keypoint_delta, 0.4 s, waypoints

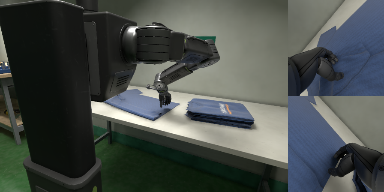R 126 356 962, 0 100 0, 45 0 89, 35, tips 13 16 105, 17 63 105, 3 63 105, -10 64 102, -24 65 92. L -235 378 1244, -5 100 -7, -59 -9 -81, 36, tips 12 -15 105, 18 -64 105, 3 -63 105, -10 -64 102, -23 -66 92. Base. Camera 408, 0 30 96, 100 -1 0

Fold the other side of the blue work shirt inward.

R500500500498500496503500504t500500500i500500500m500500500r500500500l500500500 L499472500511506511515497520t500500500i500501501m500500500r500500500l500500500
